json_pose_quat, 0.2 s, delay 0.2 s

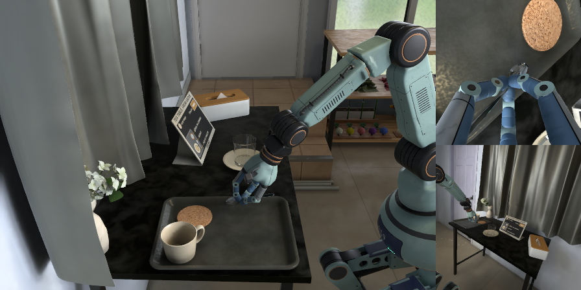R 542 30 50, 46 -10 -88, 26 -94 24, 0, tips 0 -7 146, 7 3 146, -7 5 146. Base. Camera 719 912 725, -11 -87 -49, -99 15 -3
{"arm": {"position": [0.542, 0.030, 0.050], "rotation": [0.087, 0.957, 0.157, 0.228], "gripper": 0.000, "thumb": [0.000, -0.007, 0.146], "index": [0.007, 0.003, 0.146], "middle": [-0.007, 0.005, 0.146]}, "base": [0.000, 0.000, 0.000]}

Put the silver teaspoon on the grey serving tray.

{"arm": {"position": [0.542, 0.030, 0.030], "thumb": [0.000, -0.002, 0.144], "index": [0.001, -0.001, 0.142], "middle": [-0.003, 0.001, 0.143]}}
